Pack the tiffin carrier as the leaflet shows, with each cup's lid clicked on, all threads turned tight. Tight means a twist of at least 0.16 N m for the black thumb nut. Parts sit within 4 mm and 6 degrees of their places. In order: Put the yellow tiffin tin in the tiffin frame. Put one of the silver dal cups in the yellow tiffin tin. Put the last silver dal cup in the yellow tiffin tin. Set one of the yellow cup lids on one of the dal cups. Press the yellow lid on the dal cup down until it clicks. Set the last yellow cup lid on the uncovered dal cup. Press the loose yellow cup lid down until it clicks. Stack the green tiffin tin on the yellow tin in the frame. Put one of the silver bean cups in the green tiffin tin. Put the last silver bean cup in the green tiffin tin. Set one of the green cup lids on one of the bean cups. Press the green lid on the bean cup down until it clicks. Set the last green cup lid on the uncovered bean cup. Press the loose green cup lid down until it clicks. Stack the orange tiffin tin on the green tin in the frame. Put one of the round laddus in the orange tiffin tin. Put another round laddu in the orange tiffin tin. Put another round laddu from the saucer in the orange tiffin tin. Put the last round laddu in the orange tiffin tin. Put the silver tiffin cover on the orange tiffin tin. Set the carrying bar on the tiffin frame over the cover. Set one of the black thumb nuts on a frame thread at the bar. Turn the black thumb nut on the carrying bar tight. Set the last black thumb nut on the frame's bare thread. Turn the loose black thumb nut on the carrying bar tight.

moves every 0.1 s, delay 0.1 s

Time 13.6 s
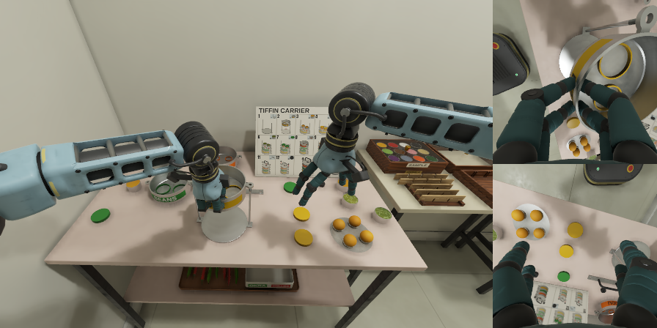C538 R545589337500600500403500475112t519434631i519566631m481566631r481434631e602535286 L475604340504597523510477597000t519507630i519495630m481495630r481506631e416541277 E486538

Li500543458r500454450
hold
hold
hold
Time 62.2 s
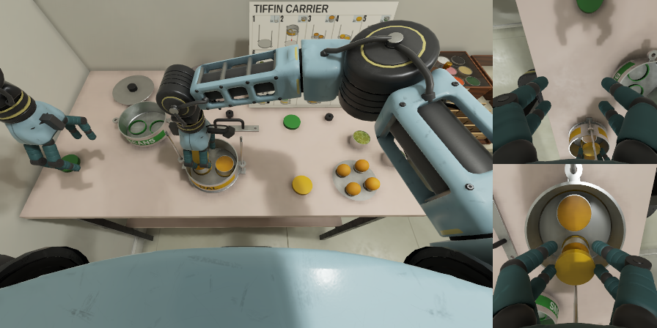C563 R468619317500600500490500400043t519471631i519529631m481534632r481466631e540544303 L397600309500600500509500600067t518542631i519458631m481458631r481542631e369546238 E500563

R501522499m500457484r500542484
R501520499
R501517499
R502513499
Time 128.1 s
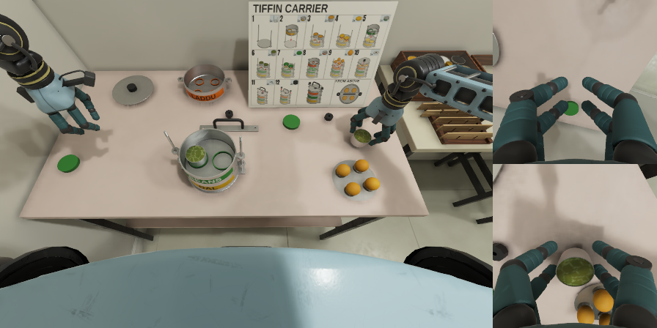C563 R590628343500600500572500431044t519470631i519530631m481533632r481468632e612548274 L397600329500600500532500405017t518517631i519483631m481483631r481517631e372542256 E500563

R460465489500486500500m500491498r500509498
R450463487500481500500m500490498r500510498
R443462486500477500500
R440462485500474500500m500489498r500510498e489485514
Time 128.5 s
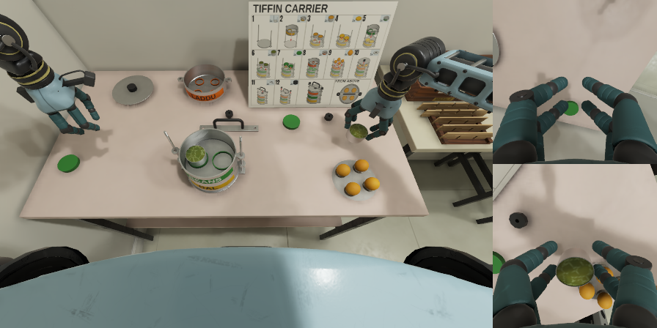C563 R577617340500600501582500443044t519470631i519530631m481532631r481468631e612545274 L397600329500600500532500405017t518517631i519483631m481483631r481517631e372542256 E500563

R439463484499472500500r500511498
R438463484499469500500
R438463483499467500500m500488498r500512498
R437463484499466501500
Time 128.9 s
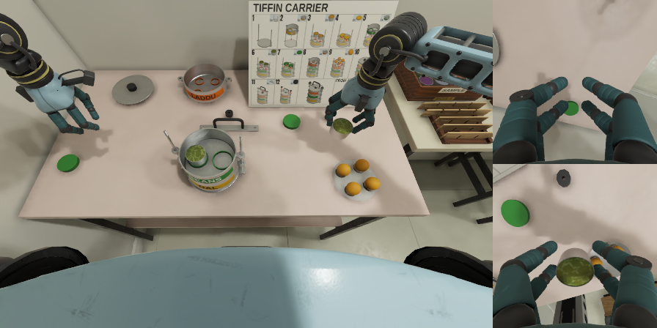C563 R557605336501600500596500472044t519470631i519530631m481532631r481468631e608540280 L397600329500600500532500405017t518517631i519483631m481483631r481517631e372542256 E500563

R437464483499465501500
R438464484500464501500m500487497r500513497
R438464483500463500500
R438463483500462501500m500486497r500514497
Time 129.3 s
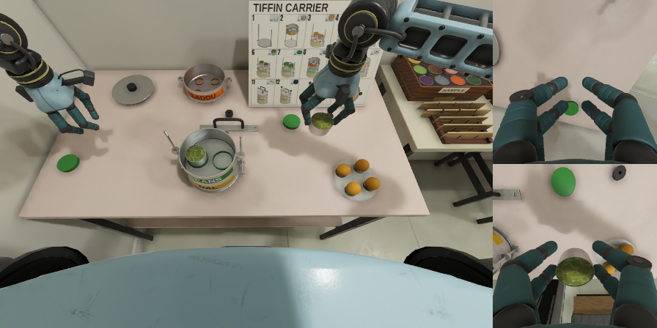C563 R537593331500600500599500511044t519470631i519530631m481532631r481468631e599535289 L397600329500600500532500405017t518517631i519483631m481483631r481517631e372542256 E500563

R438463483499462501500e458481525
R439464484499462501500m500485497
R439464484500463501500r500515497
R438465484500464501500
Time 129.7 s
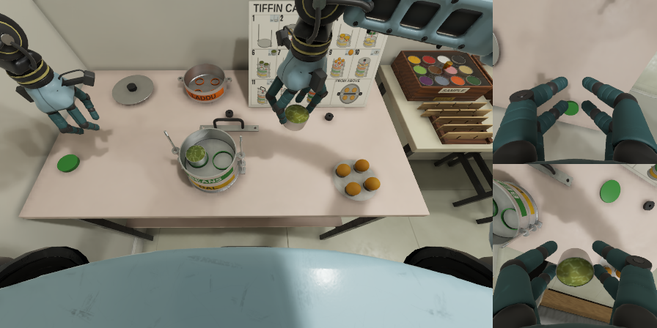C563 R517581326500600500585500552044t519470631i519530631m481532631r481468631e585530296 L397600329500600500532500405017t518517631i519483631m481483631r481517631e372542256 E500563

R437467483500465501500m500484497
R438474483500466500500r500516497
R439485483500468500500
R443501484500471501500m500483497
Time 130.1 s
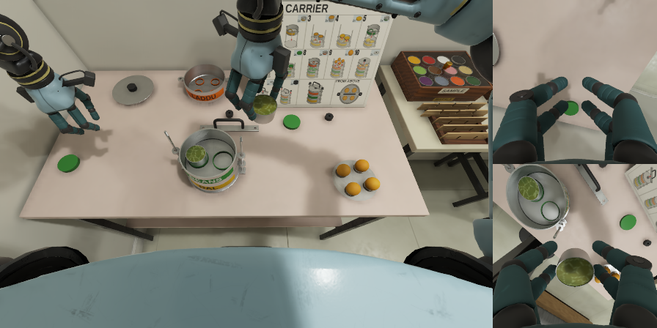C563 R496572321501600500559500581044t519470631i519530631m481532631r481468631e567526301 L397600329500600500532500405017t518517631i519483631m481483631r481517631e372542256 E500563

R450519486500474501500m500483496r500517496
R460537489500476501500
R470552492500476501500m500482496r500518496
R480561494501478501500
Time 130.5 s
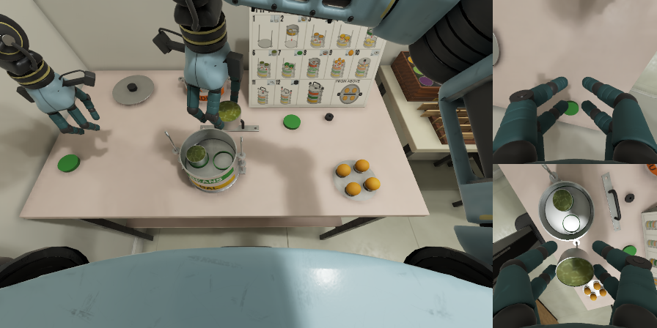C563 R480578317501600500532500595044t519470631i519530631m481532631r481468631e554530303 L397600329500600500532500405017t518517631i519483631m481483631r481517631e373542256 E500563

R489563496501481501500
R495557497501485501500m500481496r500519496
R499546498500491501500
R501531498500495501500
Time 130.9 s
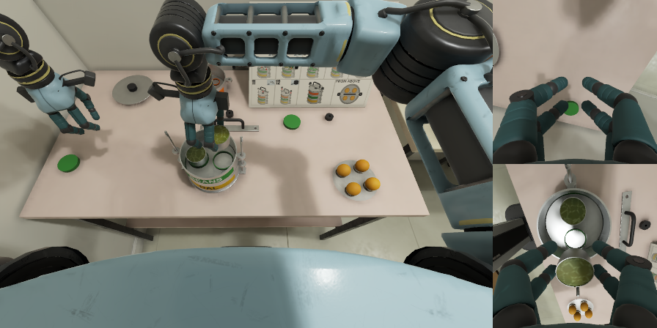C563 R475597316501600500511500599044t519470631i519530631m481532631r481468631e551539304 L397600329500600500532500405017t518517631i519483631m481483631r481517631e372542256 E500563

R502517499r500520496
Rm500480496
R501502499m500480495
Rr500521495
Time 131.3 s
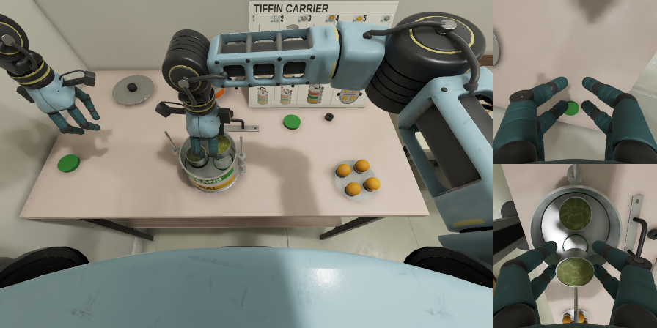C563 R475604316500600500508500600044t519470631i519530631m481532631r481468631e551541304 L397600329500600500532500405017t518517631i519483631m481483631r481517631e372542256 E500563

Rm500479495
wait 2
R502499499m500478495r500522495
hold
Rm500478494r500522494
R502499499m500477494r500523494
hold
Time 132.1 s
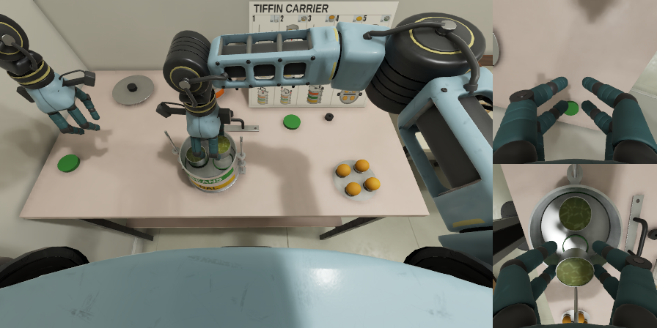C563 R476604316500600500508500600044t519470631i519530631m481532631r481468631e551541304 L397600329500600500532500405017t518517631i519483631m481483631r481517631e372542256 E500563

hold
Rm500476494
R501500499r500524494
R502505499
R502513499m500476493r500524493
R502521499m500475493r500525493
R502526499
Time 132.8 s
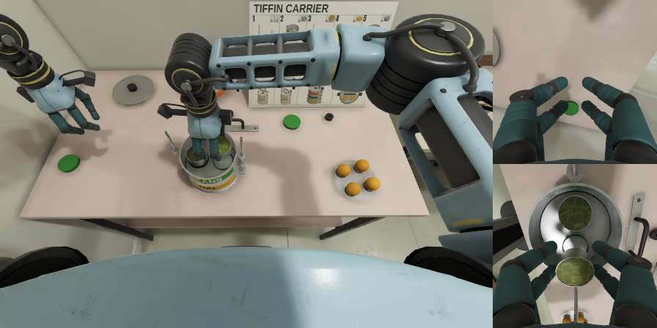C563 R476606316500600500508500600044t519470631i519530631m481532631r481468631e551543304 L397600329500600500532500405017t518517631i519483631m481483631r481517631e372542256 E500563

R501527499
R501524499
R501520499m500474493r500526493
R501515499
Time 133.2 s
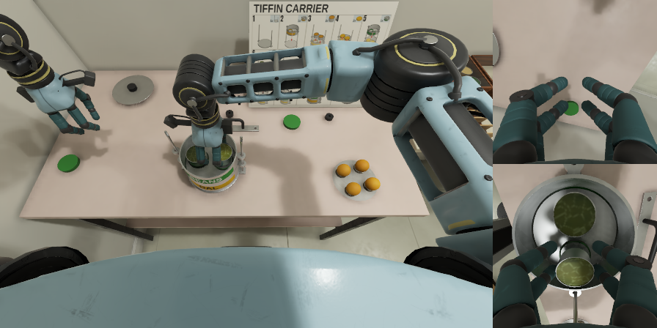C563 R476615316500600500508500600044t519470631i519530631m481532631r481468631e551547304 L397600329500600500532500405017t518517631i519483631m481483631r481517631e372542256 E500563

R501509499
Rt500494500i500506500m500479494r500521494
Rt500488500i500512500m500486497r500514497
Rm500488497r500512497
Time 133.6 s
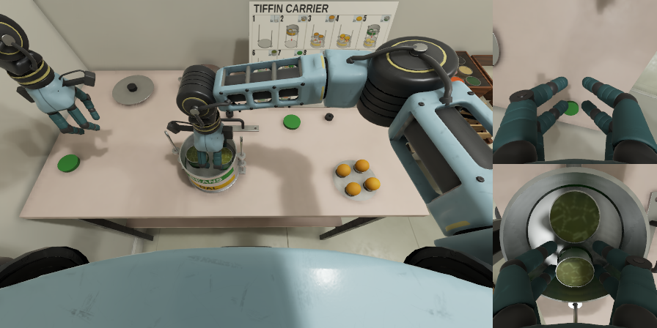C563 R476618316500600500508500600049t519467631i519532631m481532631r481468631e550548304 L397600329500600500532500405017t518517631i519483631m481483631r481517631e372542256 E500563

Rm500490498r500510498
Rm500492498r500508498
Rm500493498r500506498
Rm500495499r500505499
